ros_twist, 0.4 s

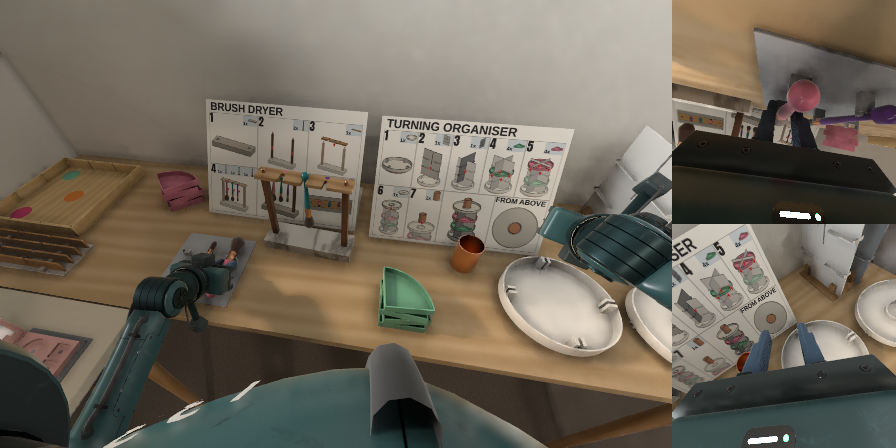R 513 -329 212, 75 -33 -57, -41 -91 -2, 37. L 462 332 26, 77 0 -63, 0 100 0, 21. Base. Head 10 46. Camera 109 13 576, 69 12 -72, 17 -99 0

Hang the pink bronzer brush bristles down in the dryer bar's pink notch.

right_twist: {linear: {x: 0.000, y: 0.000, z: 0.000}, angular: {x: 0.00, y: 0.00, z: 0.00}}
right_gripper: {position: 0.037}
left_twist: {linear: {x: -0.005, y: 0.001, z: 0.012}, angular: {x: 0.00, y: 0.00, z: 0.00}}
left_gripper: {position: 0.000}
cmd_vel: {linear: {x: 0.000, y: 0.000}, angular: {z: 0.000}}
head: {pan: 0.00, tilt: 0.00}
